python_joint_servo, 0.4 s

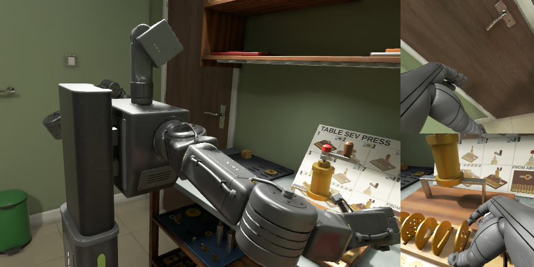R joints 102 106 -116 101 140 -50 -20, 383 -423 901, -4 70 -72, 100 6 0, 34, tips 13 7 105, 12 68 105, 6 38 53, -9 36 47, -18 35 42. L joints 115 130 -84 117 77 -63 10, 293 608 1054, 31 14 -94, -85 -40 -34, 81, tips 13 10 103, 18 -89 104, 3 -90 105, -11 -90 102, -24 -88 86. Torso joints 657. Base. Camera -286 -712 1304, 60 76 -24, 80 -60 6
right.servo_j([1.772, 1.847, -2.027, 1.755, 2.444, -0.864, -0.352])
right.gripper.move(0.034)
right.move_thumb(0.013, 0.007, 0.105)
right.move_index(0.012, 0.068, 0.105)
right.move_middle(0.006, 0.038, 0.053)
right.move_ring(-0.009, 0.036, 0.047)
right.move_little(-0.018, 0.035, 0.042)
left.servo_j([2.003, 2.265, -1.471, 2.045, 1.339, -1.102, 0.182])
left.gripper.move(0.081)
left.move_thumb(0.013, 0.010, 0.103)
left.move_index(0.018, -0.089, 0.104)
left.move_middle(0.003, -0.090, 0.105)
left.move_ring(-0.011, -0.090, 0.102)
left.move_little(-0.024, -0.088, 0.086)
torso.move(0.657)
base.move(0.000, 0.000, 0.000)

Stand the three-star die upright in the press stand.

right.servo_j([1.770, 1.842, -2.046, 1.749, 2.456, -0.852, -0.372])
right.gripper.move(0.019)
right.move_thumb(0.013, 0.013, 0.105)
right.move_index(0.013, 0.062, 0.105)
